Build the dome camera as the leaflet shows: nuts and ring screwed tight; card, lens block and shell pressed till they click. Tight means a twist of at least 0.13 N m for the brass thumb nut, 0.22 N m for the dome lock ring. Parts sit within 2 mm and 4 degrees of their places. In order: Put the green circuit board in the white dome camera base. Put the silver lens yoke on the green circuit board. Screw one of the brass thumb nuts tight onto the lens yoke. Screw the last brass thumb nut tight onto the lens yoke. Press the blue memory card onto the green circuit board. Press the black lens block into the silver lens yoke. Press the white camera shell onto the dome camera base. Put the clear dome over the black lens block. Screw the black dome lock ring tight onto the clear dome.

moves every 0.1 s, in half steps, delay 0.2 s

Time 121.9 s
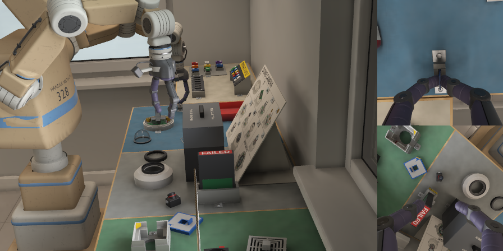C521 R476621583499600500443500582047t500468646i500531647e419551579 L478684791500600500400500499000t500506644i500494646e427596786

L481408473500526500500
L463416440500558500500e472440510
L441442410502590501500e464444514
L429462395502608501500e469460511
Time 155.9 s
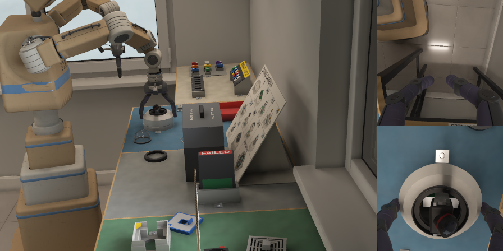C521 R458682743500600500400500499116t500433647i500566647e432584701 L407667852500600500489500599017t500517646i500483647e368579883

hold
R497500497
R497504497
R497508497
R497512497
R497516497
R497518497
R497522497
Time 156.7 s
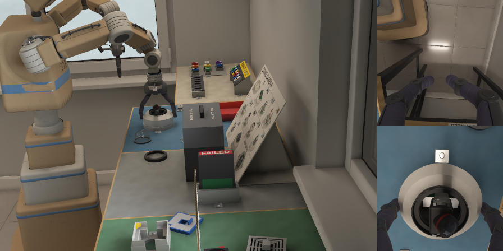C521 R458682743500600500400501499116t500433647i500566647e432584701 L407667852500600500489500599017t500517646i500483647e368579883

R497526497
R497528497
R497530497
R497496497
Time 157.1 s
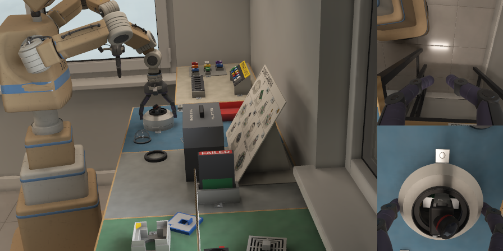C521 R458683743501600501400501499116t500434647i500567646e432585701 L407667852500600500489500599017t500517646i500483647e368579883

R497492497
hold
hold
hold
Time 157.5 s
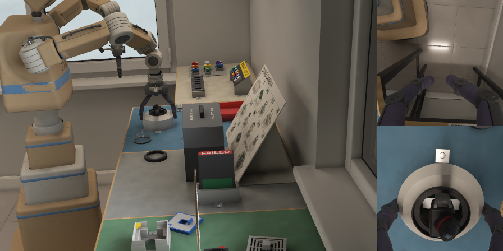C521 R458683743499600500400499499116t500434647i500567646e432585701 L407667852500600500489500599017t500517646i500483647e368579883

hold
R497494497t500522503i500464503
R495492496t500502501i500497501
R497490497t500498500i500502500
R497482497t500497500i500504500
R497448497t500493500i500506500
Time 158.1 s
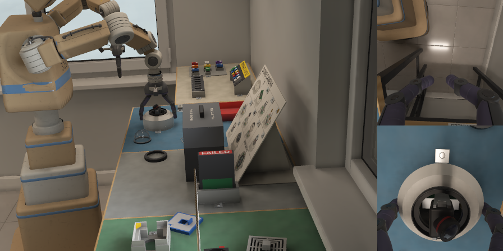C521 R458683743500600500400500499117t500433647i500567647e432585701 L407667852500600500489500599017t500517646i500483647e368579883

R497424497t500493499i500505500
R499442497i500503500
R498476499t500499500
R499496497t500501500
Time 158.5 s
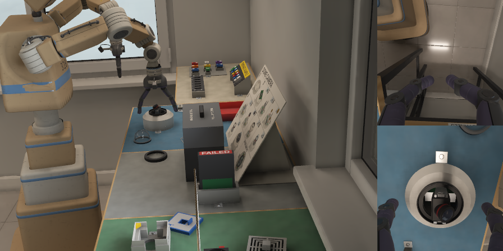C521 R458674743500600501400500499126t500425646i500574646e431579699 L407667852500600500489500599017t500517646i500483647e368579883

hold
R497494495t500507500i500493500
R494466492t500512500i500487500
R490440480498502499500t500512500i500488500
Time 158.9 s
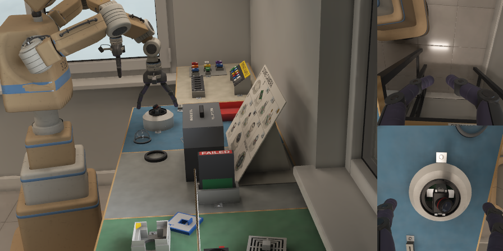C521 R458671743500600500400500499126t500425646i500575646e430578699 L407667852500600500489500599017t500517646i500483647e368579883

R477448440498508499500t500510500i500489500
R463472400500514500500t500507500i500488500
R457490379502518501500t500505500i500488500e492480380
R456498377499518502500t500505500i500489500
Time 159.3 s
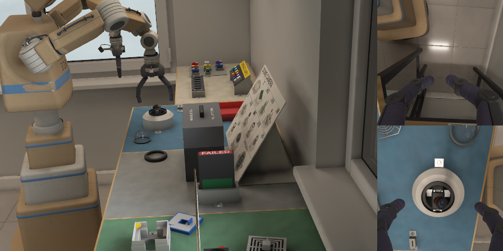C521 R456663737501600499400501502106t500438646i500561647e429571693 L407667852500600500489500599017t500517646i500483647e368579883

R458522388499518502500t500506500i500495500
R463546404499518502500t500507500i500496500
R475560435499512502500t500508500
R488558471497506501500t500505500i500486499
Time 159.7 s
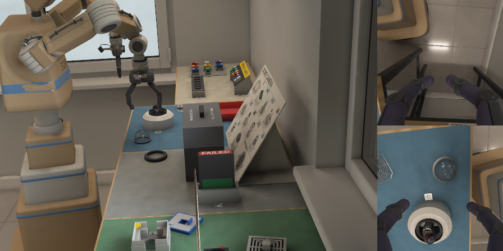C521 R447663714501600500401501514086t500445646i500549647e426569668 L407667851500600500489500599017t500517646i500483647e368579883

R496536492t500501500i500499500
Rt500501500
hold
hold
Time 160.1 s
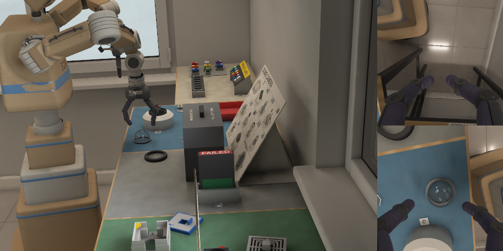C521 R444675705500600500402500520072t500452646i500541646e427577662 L407667851500600500489500599017t500517646i500483647e368579883

R498518499
R497540501
R497554501
R499550502e515546505
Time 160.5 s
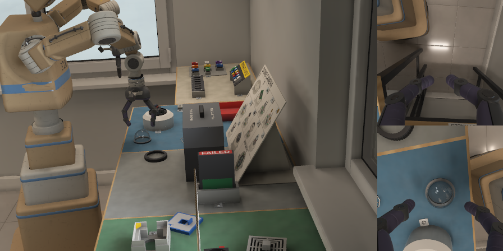C521 R444676705500600499402500520076t500453646i500546647e428577662 L407667851500600500489500599017t500517646i500483647e368579883

R498538499e511544497
R497524497503500499500e506536496
R499510497
hold
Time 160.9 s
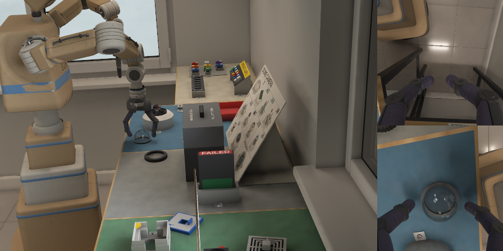C521 R444686705500600499402500520076t500453646i500546647e431586663 L407667852500600500489500599017t500517646i500483647e368579883

hold
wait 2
Rt500504500i500495500
hold
Rt500504500i500495500
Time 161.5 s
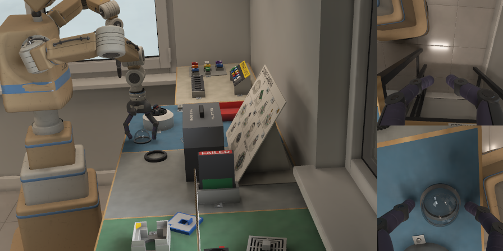C521 R444688705500600500402500520076t500453646i500546647e431588662 L407667852500600500489500599017t500517646i500483647e368579883

Rt500504500i500495500
Rt500504500i500495500
Rt500504500i500495500
Rt500505500i500495500
